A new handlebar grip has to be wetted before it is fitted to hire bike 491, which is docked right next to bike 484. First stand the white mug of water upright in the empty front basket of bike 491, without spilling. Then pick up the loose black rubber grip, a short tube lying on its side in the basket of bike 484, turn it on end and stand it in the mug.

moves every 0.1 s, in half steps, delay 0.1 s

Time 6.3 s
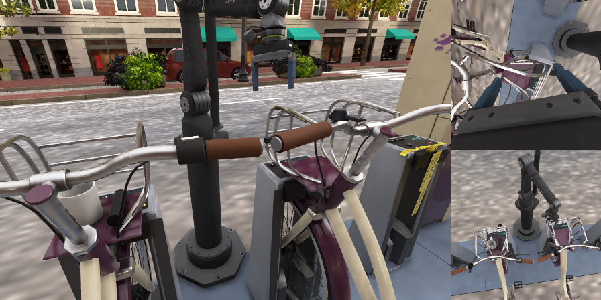C524 R533526424501598482424513564110

hold
R495498485496510497500
R488492459489528492497
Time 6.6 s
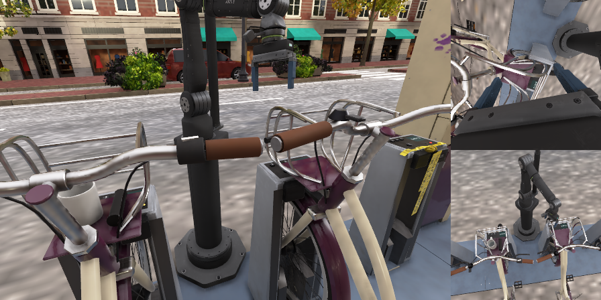C524 R533526423501598481426514566110

R478486426480550486500
R467480398474568479495
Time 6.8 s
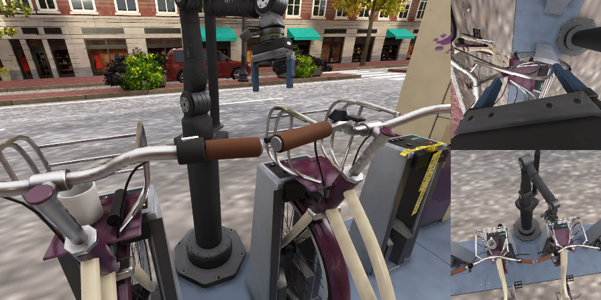C524 R530525416502597474440522577107

R461474384469578470500
R455470375467584461500
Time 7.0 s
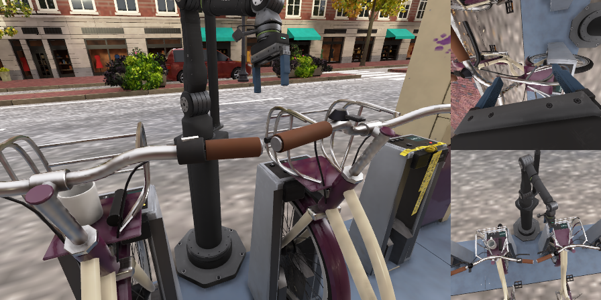C524 R526522403503593463466536587105

R453468377468584455500
R449466376469582449500
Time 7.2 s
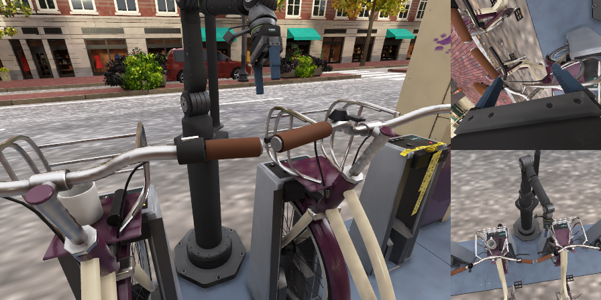C524 R522519390505587452500548587105

R446462381468580443500
R443460385470580437500
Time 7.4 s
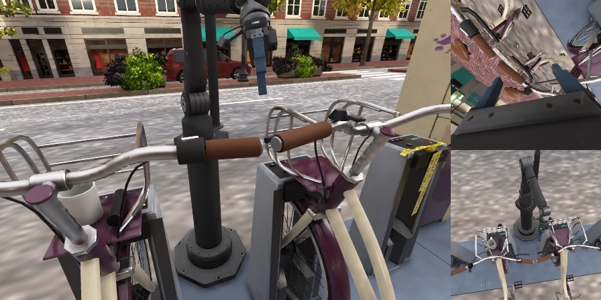C524 R516515378506580441535554576105

R437462394475578430500
R431468403480574425500
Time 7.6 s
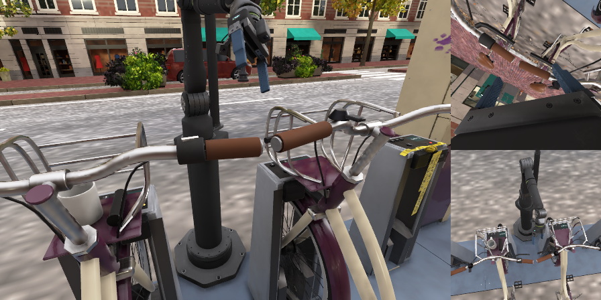C524 R510511366507573432567547557105

R424476418489572422500
R424488432497572422500
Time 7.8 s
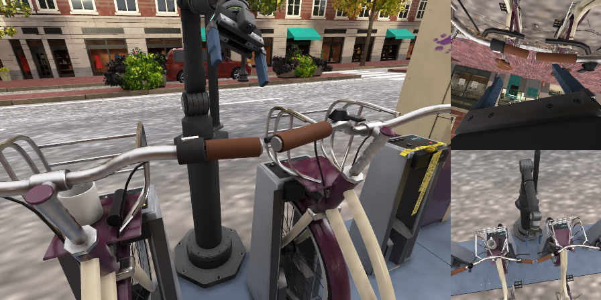C524 R502508357508568427590526535105

R417496445504572419500
R415508457509570422500
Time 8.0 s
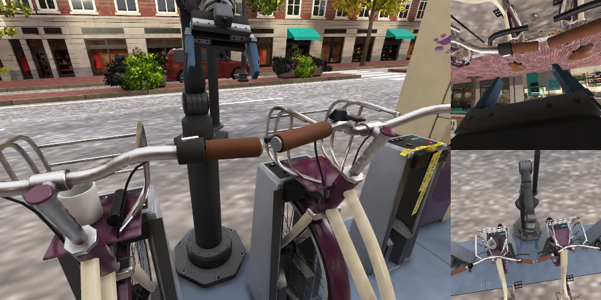C524 R493508351509566425600497509105

R409510466513570423500
R409514474515570421500
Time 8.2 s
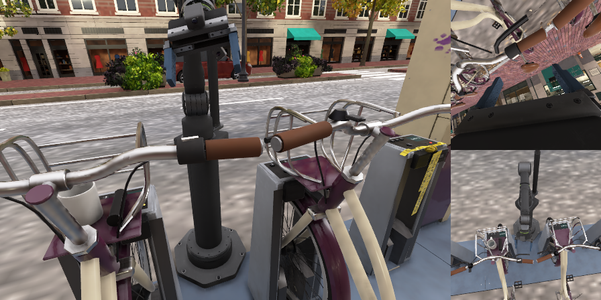C524 R484509347509567427594469483105

R406518482517572424500
R401518487519574426500
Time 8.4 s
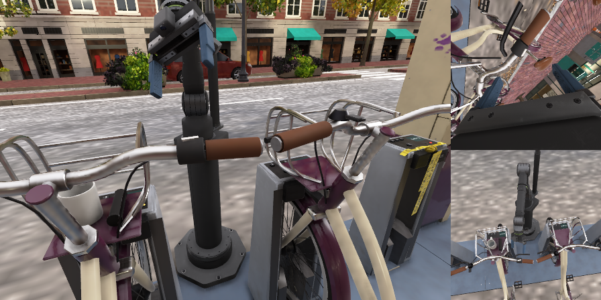C524 R474511345509569429573447458105

R399520495520574429500
R398522502520576429500
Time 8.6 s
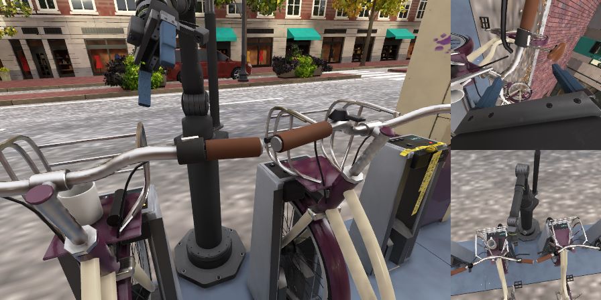C524 R463513344509572432543435437105

R394524510522578429500
R395526518525578436500
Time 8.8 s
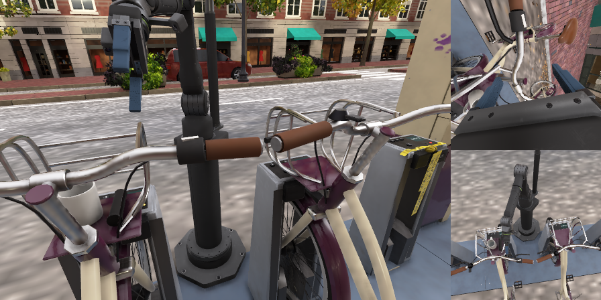C524 R452515345510575435506434425105

R391526526526582438500
R391526534528584440500
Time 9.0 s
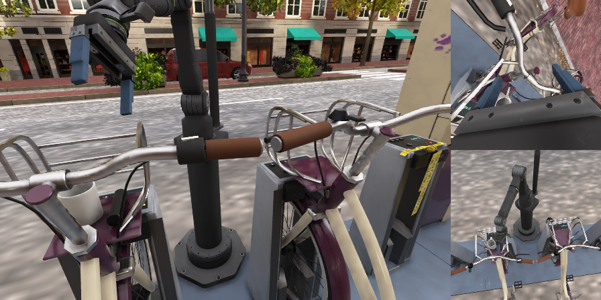C524 R440518348509579440468445423105

R391532538527584444500
R386536543529588447500
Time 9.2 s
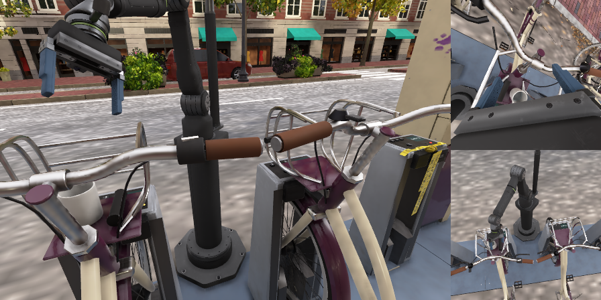C524 R428521352509584446435464433105

R398548543527584454500
R402568540526580460500
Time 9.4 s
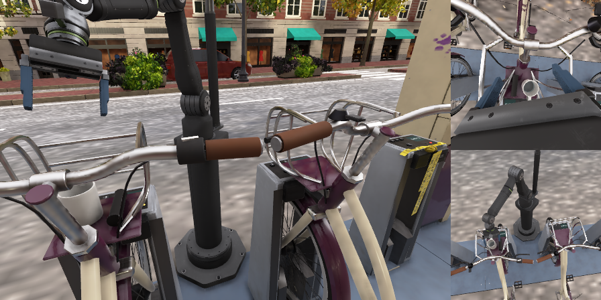C524 R417526356508587452413483454105

R427578531520562471500
R460576517511534484500
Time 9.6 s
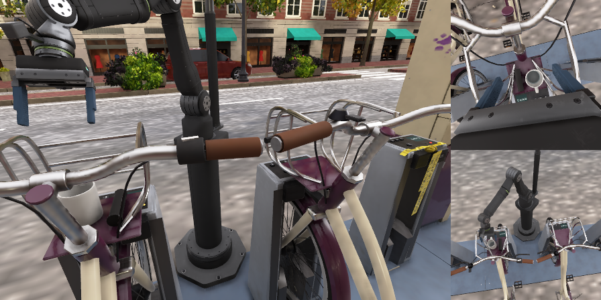C524 R409534360507590457403497476105

R484568507503516493500
R493550503
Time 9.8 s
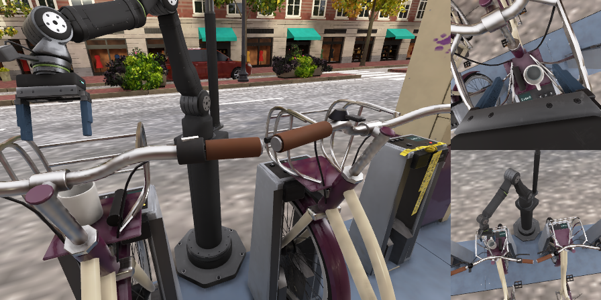C524 R407542361508591458402500482105

R500530502
hold
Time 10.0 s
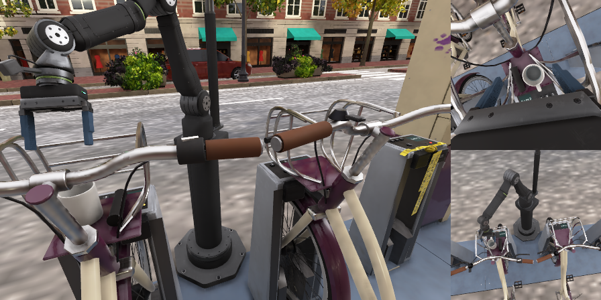C524 R407545361508590458401500483105

hold
hold
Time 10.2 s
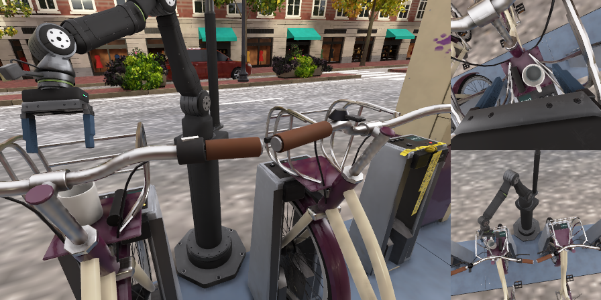C524 R407546361507590458401500483105

R500500500
R498506500
R496526501
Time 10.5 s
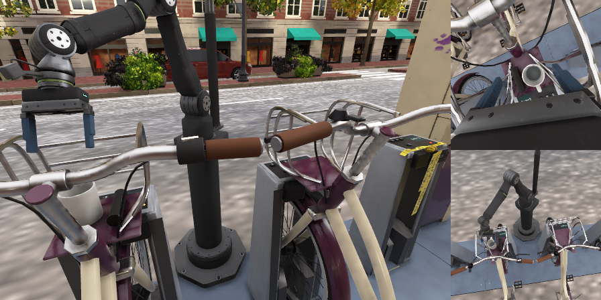C524 R407546361507590458402500483105

R495552503502502500500
R493578503
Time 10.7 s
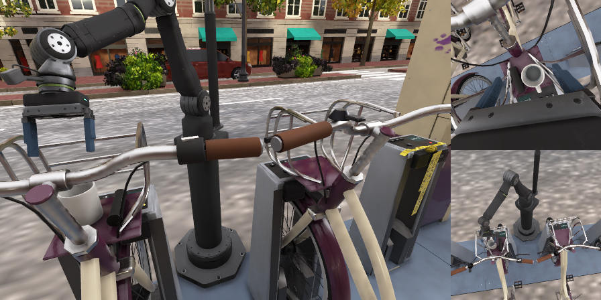C524 R406551361507591458401500483105

R491596504500504500500
R489602504
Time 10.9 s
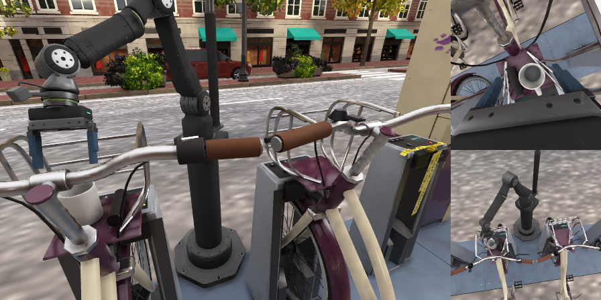C524 R405561361507591458401500484105

R493600503
R498586502
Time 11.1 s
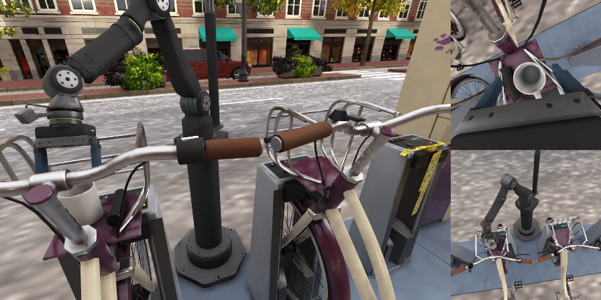C524 R404572362507591458401500485105

R500568500
R500552500
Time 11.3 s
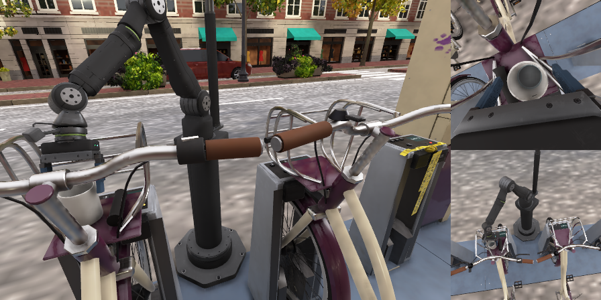C524 R404579362507591458401500485105

R500540500
R500522502
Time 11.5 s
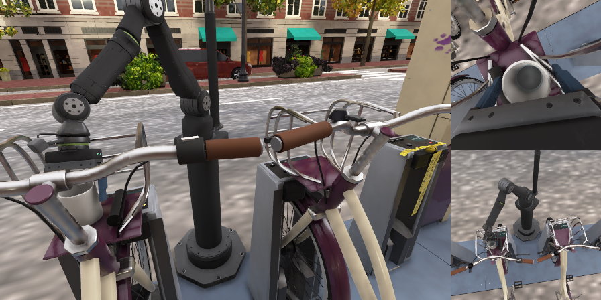C524 R404584362506591458401500485105

hold
hold
